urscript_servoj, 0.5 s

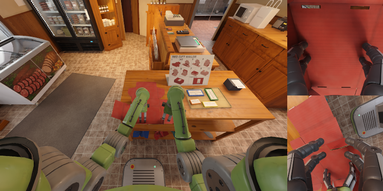R joints -6 -38 84 70 60 -150 -89, 422 -170 975, 5 -3 -100, -92 40 -5, 45, tips 18 -31 146, 18 30 146, -18 29 146, -18 -30 146. L joints -25 2 42 62 49 -133 -107, 487 5 876, 0 0 -100, 100 -2 0, 119, tips 18 68 147, 18 -68 147, -18 -67 147, -18 68 146. Torso joints 760. Base. Head 0 52. Camera 104 -1 1600, 62 0 -78, 0 -100 0
servoj([-0.1061, -0.6590, 1.4718, 1.2139, 1.0486, -2.6261, -1.5543]) # right
rq_move(164) # right
set_thumb([0.018, -0.031, 0.146]) # right
set_index([0.018, 0.030, 0.146]) # right
set_middle([-0.018, 0.029, 0.146]) # right
set_ring([-0.018, -0.030, 0.146]) # right
servoj([-0.4381, 0.0273, 0.7324, 1.0791, 0.8634, -2.3276, -1.8611]) # left
rq_move(14) # left
set_thumb([0.018, 0.068, 0.147]) # left
set_index([0.018, -0.068, 0.147]) # left
set_middle([-0.018, -0.067, 0.147]) # left
set_ring([-0.018, 0.068, 0.146]) # left
set_torso([0.760])
set_base([0.000, 0.000, 0.0000])
set_head([0.0002, 0.9020])

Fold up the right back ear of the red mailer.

servoj([-0.0074, -0.3096, 1.5038, 0.7268, 1.1016, -2.6208, -1.2768]) # right
rq_move(179) # right
set_thumb([0.018, -0.028, 0.146]) # right
set_index([0.018, 0.028, 0.146]) # right
set_middle([-0.018, 0.028, 0.146]) # right
set_ring([-0.018, -0.028, 0.146]) # right
servoj([-0.4374, 0.0212, 0.7076, 1.0921, 0.8370, -2.2897, -1.8843]) # left
rq_move(45) # left
set_thumb([0.018, 0.064, 0.147]) # left
set_index([0.018, -0.056, 0.150]) # left
set_middle([-0.018, -0.062, 0.149]) # left
set_ring([-0.018, 0.065, 0.147]) # left
set_torso([0.759])
set_base([0.000, 0.000, -0.0002])
